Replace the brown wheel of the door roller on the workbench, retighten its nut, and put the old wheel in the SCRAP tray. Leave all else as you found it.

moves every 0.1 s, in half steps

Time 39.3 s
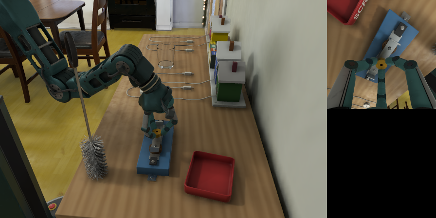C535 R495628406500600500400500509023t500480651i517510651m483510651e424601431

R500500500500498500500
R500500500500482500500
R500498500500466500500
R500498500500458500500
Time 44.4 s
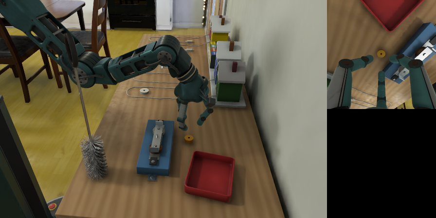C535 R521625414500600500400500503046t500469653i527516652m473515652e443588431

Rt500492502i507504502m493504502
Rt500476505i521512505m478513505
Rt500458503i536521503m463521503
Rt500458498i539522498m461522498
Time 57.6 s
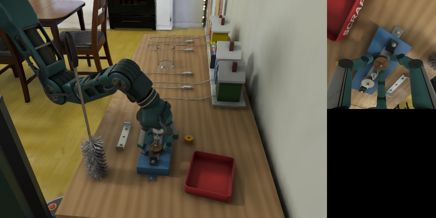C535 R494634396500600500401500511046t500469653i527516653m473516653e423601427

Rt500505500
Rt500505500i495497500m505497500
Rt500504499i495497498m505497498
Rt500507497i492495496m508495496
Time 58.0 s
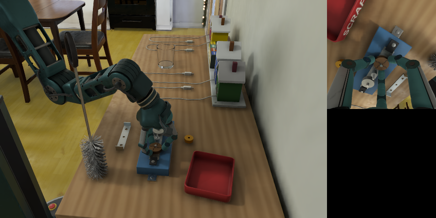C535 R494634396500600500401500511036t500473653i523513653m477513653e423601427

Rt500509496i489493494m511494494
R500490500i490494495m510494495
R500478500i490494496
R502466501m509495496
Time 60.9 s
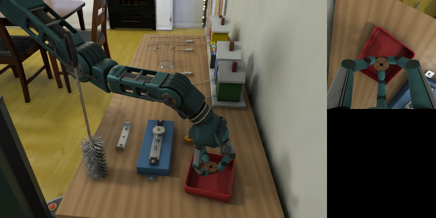C535 R532633375512599493403513522034t500474652i522513652m479512652e449574413

R494516500505504507500
R497524500502502504500i491493496m508494497
R500530500i491493496m508494497
R502526501500500500500i491493496m508494497
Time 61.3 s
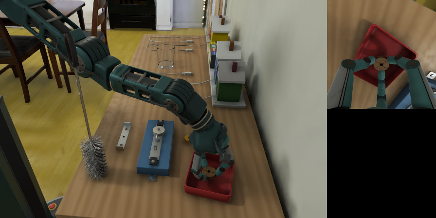C535 R532638375509599495403510524034t500474652i522513652m478513652e452570412

R499520502i491493496m509494497
R500512500i491493496
Ri491493496m509494496
R500502500i491493496m509494496
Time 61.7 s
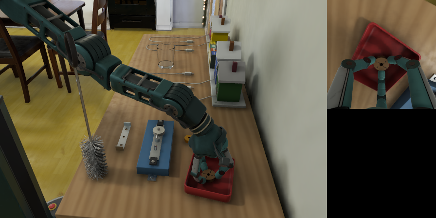C535 R532641375509599495403510524034t500474652i522513652m478512652e453568412

Ri491493496m509494496
Ri491493496m509494496
Ri491493496m509494496
Ri491493496m509494496
Rt500506498i493495497m506496497
Rt500502499i498498499m502498499
R500498500t500499500i501500500m499500500
Rt500499500i501501500
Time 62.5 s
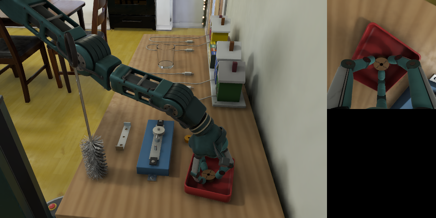C535 R532640375510599495403510524037t500473652i523513652m477513652e452568412

R500496500t500498500i502501500m498501500
R500488500
R499476502
R499458502m498501500
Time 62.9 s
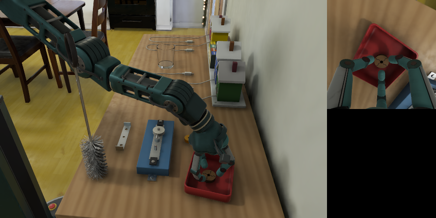C535 R531637375510599495403510524040t500471652i525514652m476514652e452570412

R499442502t500499500i501501500
R497440510500498497500
R492448522498494496500
R482466540497488495500
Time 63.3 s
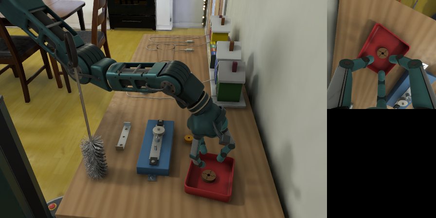C535 R530625378512599494403513521042t500470652i526515652m475515652e448576415

R474478554495484490500
R466490574493480486500
R460492590492476482500
R455494598490472481500
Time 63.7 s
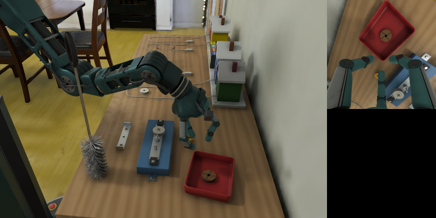C535 R523623394524597491403525505042t500470652i526515652m475515652e437591424

R455494601491470479500
R454496603493470481500
R454496603492472482500
R456496604492472485500
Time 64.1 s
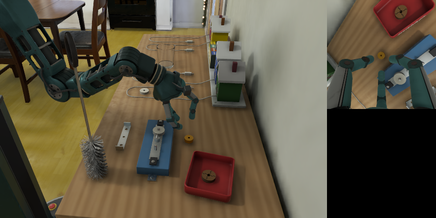C535 R514622416539592491409537483042t500470652i526515652m475515652e421603435

R456496604492470491500
R457498603494470495500
R457500603496470499500
R457502603496470505500
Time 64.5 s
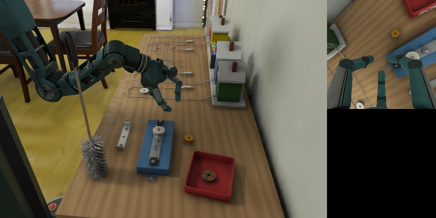C535 R505621438543590496416539462042t500470652i526515652m475515652e409608442

R457502603495472509500
R457502603495472515500
R457504603497470519500
R459504600496470523500
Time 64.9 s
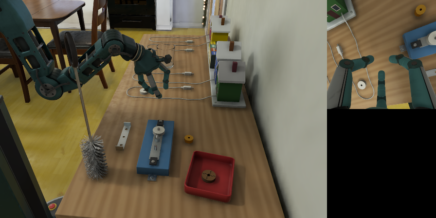C535 R495622460534594501423528443042t500470652i526515652m475515652e406609447

R461504598495472525500
R464504598495474527500
R463506595495474527500
R464504591496474526500
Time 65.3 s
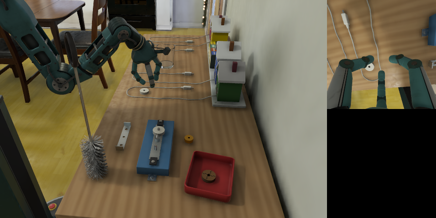C535 R487623480515599501431511428042t500470652i526515652m475515652e413607452

R467504585498476524500
R473508569499480520500
R479516553498486514500
R485532532499490510500
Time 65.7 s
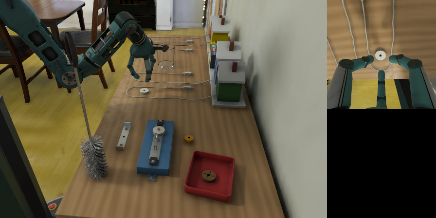C535 R481626494502600500441501420042t500470652i526515652m475515652e418604458

R492544519500494506500
R496552507500498503500
R499550502
R500538500
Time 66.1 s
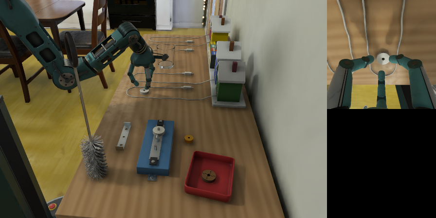C535 R480636495500600500442500419042t500470652i526515652m475515652e415606458

R500524500
hold
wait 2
R501500498
hold
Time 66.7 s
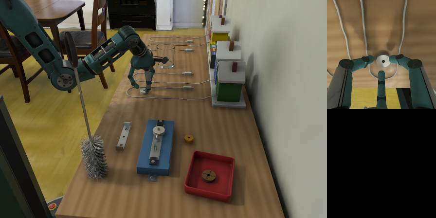C535 R480639495500600500442500419042t500470652i526515652m475515652e413606457

hold
hold
R500504497t500498500i502501500m498501500
R498508493
R498514493
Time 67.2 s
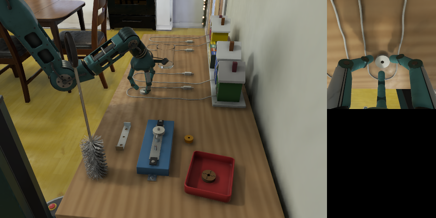C535 R480640494500600500442500419046t500469652i527516652m473516652e413606457

R500518494
R500516497
R498512499
hold
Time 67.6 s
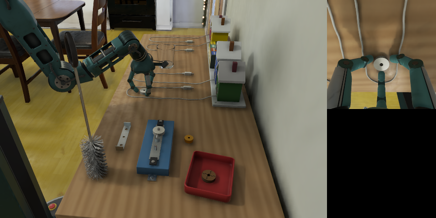C535 R480642494500600500442500419046t500468652i527516652m473516652e412607456

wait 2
Rt500504500i497498500m503498500
hold
Rt500504500
Rt500504500i497498500m503498500
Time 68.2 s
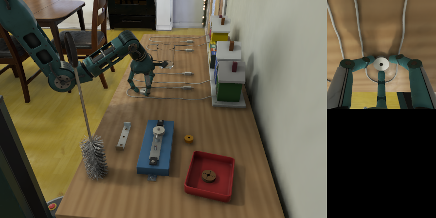C535 R480642494500600500442500419040t500472652i525514652m475514652e412607456

Ri497498500m503498500
Ri497498500
Rt500502499m502499499
Rt500505498i494496498m506496498
Rt500508497i490494496m510494496
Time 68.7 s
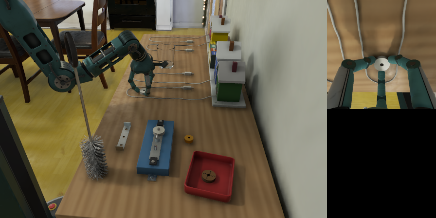C535 R480642494500600500442500419035t500475652i523513652m477513652e412607456

R500502500
R500496500t500508498i490494496
R500484500
R501464498
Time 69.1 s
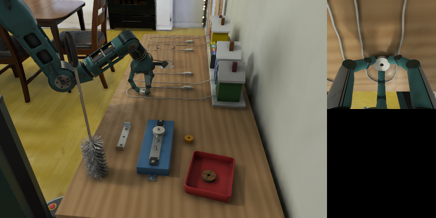C535 R480641494500600500442500419033t500476652i522513652m478512652e412607456

R502442494501502498500t500507497
R503432484501504496500
R503432471501510496500
R506448453501514493500
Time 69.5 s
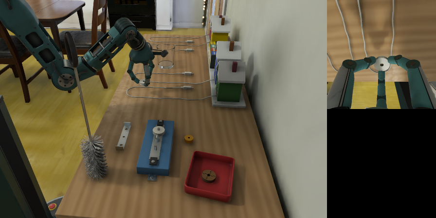C535 R480628490503600501439502421033t500476652i522513652m478512652e415606457

R509464434503520487500
R511480417503526484500
R511490404504530483500
R512496397506532481500
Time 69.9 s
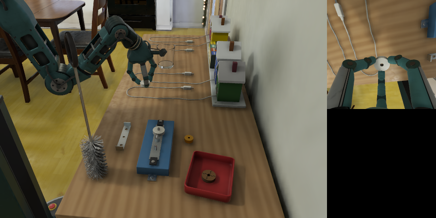C535 R483623474514599502427512433033t500476652i522513652m478512652e410608451

R513496393506534481500
R516496390503534484500
R517498388503534490500
R517500388503536497500
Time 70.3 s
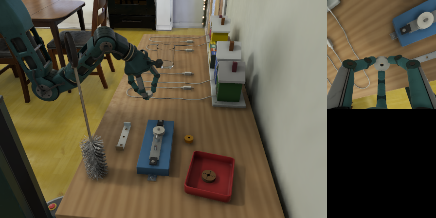C535 R486622451525597502415523453033t500476652i522513652m478512652e404609445

R517502388502536501500
R520502388502536507500
R520502388504534511500
R518504389504534517500
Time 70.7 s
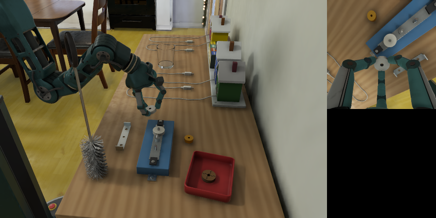C535 R490622427521598498405520478033t500476652i522513652m478512652e409608439

R517504394504534520500
R517504401504532520500
R516504408503528518500
R514504425503524515500
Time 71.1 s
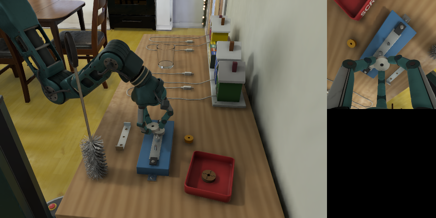C535 R493624405506600499400506501033t500476652i522513652m478512652e421602430

R510504443501518511500
R506510463502512507500
R503520481500506503500
R502522494
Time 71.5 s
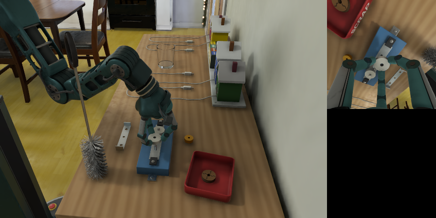C535 R494626396500600501401500511033t500476652i522513652m478512652e425599426

R500518500
hold
hold
R500500500
hold
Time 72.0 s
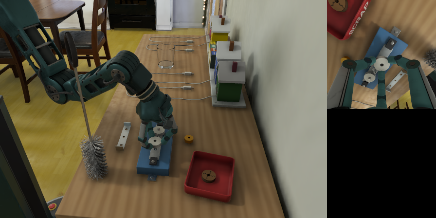C535 R494628396500600500401500511033t500476652i522513652m478512652e424600426

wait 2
R500506500
R500510500
R500514500
R503516500
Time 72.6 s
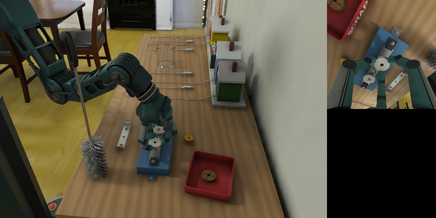C535 R494630396500600500401500511033t500476652i522513652m478512652e424600427

R500518500
R500518500
R500514500
R500508500
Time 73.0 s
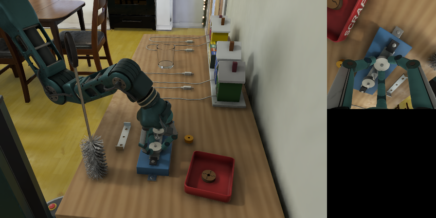C535 R495634396500600500401500511033t500476652i522513652m478512652e423601427

R500504500
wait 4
R500498500t500504498i495497498m505497498
Rt500499500i499500500m501500500
Ri501500500m499500500
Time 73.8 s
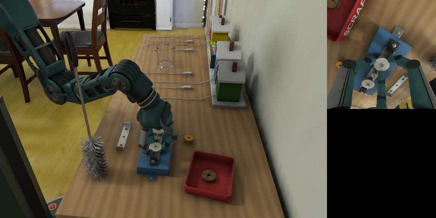C535 R495634396500600500401500511034t500475652i523513652m478513652e423601427

R500498500t500499500i501501500m498501500
R500490500t500498500i502501500m498501500
R500482500t500497500i502501500m498501500
R500468500t500497500i502501500m498501500
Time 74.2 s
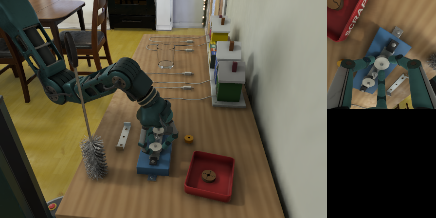C535 R495632396501600500401501511039t500473652i525514652m476514652e423600427

R500458500t500497500m498501500
R500464500i502501500m498501500
R500474500t500498500
hold
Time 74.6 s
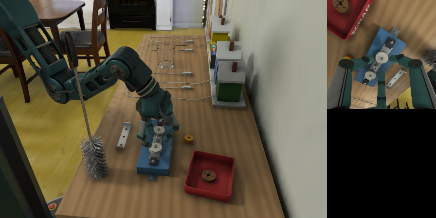C535 R495625396501600500401501511044t500470652i527515652m474515652e426599426

hold
R499500502
hold
Rm499501501
Rt500492503i507504503m493504503
Rt500475505i521512505m478513505
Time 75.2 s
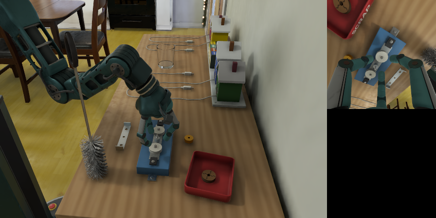C535 R495625396500600500401500511048t500468653i528516653m472516653e426599426

Rt500462503i536521502m464521502
Rt500459499i539522498m461522498
Rt500471496i528516495m472516495
Rt500481496
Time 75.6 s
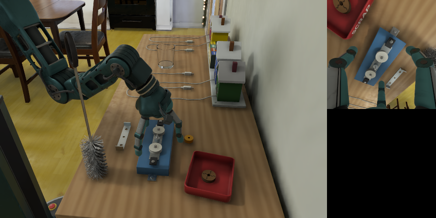C535 R495625396500600500401500511138t500423655i567539655m433539655e426599426

hold
hold
hold
R497500503t500507500i497498500m503498500
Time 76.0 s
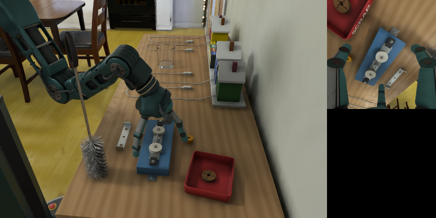C535 R495625396500600500401500511148t500414652i572542652m427542652e426599426

R491500508t500514500i492495500m508496500
R480500517i489494500m511494500
R471500525t500509500i490494500m510494500
R459500533t500506500i490494500m510494500
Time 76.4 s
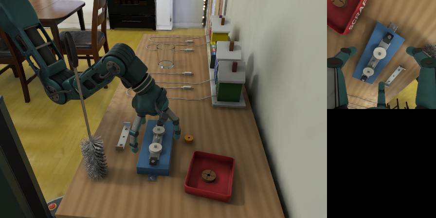C535 R491625399501600500401501511127t500428653i562536652m438536653e423601428

R451500539t500505500i489494500m510494500
R443500546500498503500t500505500i489494500m510494500
R440500549t500506500i490494500m510494500
R440500549t500507500i489494500m510494500
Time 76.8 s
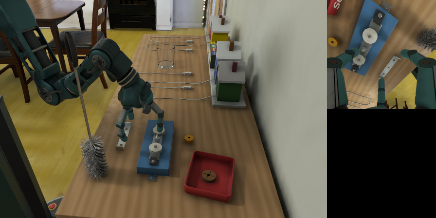C535 R479625408500600500400500510104t500435653i550529652m449529652e414606434

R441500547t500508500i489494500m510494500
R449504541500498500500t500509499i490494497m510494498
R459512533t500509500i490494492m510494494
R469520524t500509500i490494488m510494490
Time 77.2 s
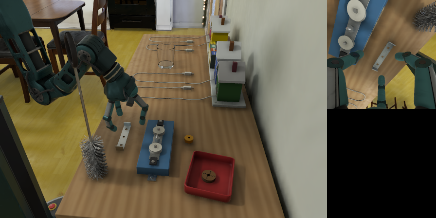C535 R468626417500600499400500509078t500445652i537521650m462522651e403609439

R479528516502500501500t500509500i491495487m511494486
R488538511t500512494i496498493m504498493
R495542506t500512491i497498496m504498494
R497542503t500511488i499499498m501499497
